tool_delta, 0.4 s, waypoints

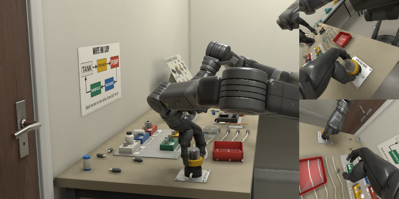R 163 291 1447, 0 100 0, -83 0 -56, 42, tips 15 18 124, 24 75 125, 6 75 125, -10 40 66, -21 39 60. L 119 388 1211, 5 100 -5, -61 -1 -79, 49, tips 13 -14 124, 24 -78 125, 6 -78 126, -9 -40 60, -21 -40 55. Base. Camera 445, 0 17 99, 100 2 0

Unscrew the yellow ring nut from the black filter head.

R500500500500500500499t500500500i500500501m500500500r500500500l500500500 L501500498508500404485t506462489i498520496m500520494r499499497l500500497 B500500500
